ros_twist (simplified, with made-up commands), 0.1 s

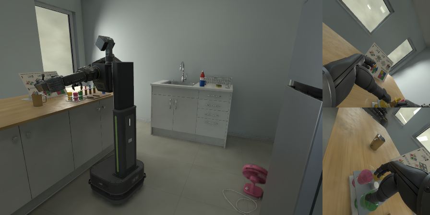R 479 35 983, 0 -1 -100, 51 86 -1, 54, tips 12 6 105, 20 73 105, 6 73 106, -9 34 55, -18 33 50. L 450 335 1092, 35 -94 0, -94 -35 0, 81, tips 13 10 103, 18 -89 104, 3 -90 105, -11 -90 102, -24 -88 86. Base. Camera -1174 1174 1305, 49 -83 -26, -86 -51 3

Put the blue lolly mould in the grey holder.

right_twist: {linear: {x: 0.034, y: -0.222, z: 0.003}, angular: {x: -0.01, y: 0.02, z: 0.00}}
right_gripper: {position: 0.055}
right_thumb: {thumb_x: 0.000, thumb_y: 0.000, thumb_z: 0.000}
right_index: {index_x: 0.000, index_y: 0.000, index_z: 0.000}
right_middle: {middle_x: 0.000, middle_y: 0.000, middle_z: 0.000}
right_ring: {ring_x: 0.000, ring_y: 0.000, ring_z: 0.000}
right_little: {little_x: 0.000, little_y: 0.000, little_z: 0.000}
left_twist: {linear: {x: 0.001, y: -0.005, z: 0.001}, angular: {x: 0.00, y: 0.00, z: 0.00}}
left_gripper: {position: 0.081}
left_thumb: {thumb_x: 0.000, thumb_y: 0.000, thumb_z: 0.000}
left_index: {index_x: 0.000, index_y: 0.000, index_z: 0.000}
left_middle: {middle_x: 0.000, middle_y: 0.000, middle_z: 0.000}
left_ring: {ring_x: 0.000, ring_y: 0.000, ring_z: 0.000}
left_little: {little_x: 0.000, little_y: 0.000, little_z: 0.000}
cmd_vel: {linear: {x: 0.000, y: 0.000}, angular: {z: 0.00}}
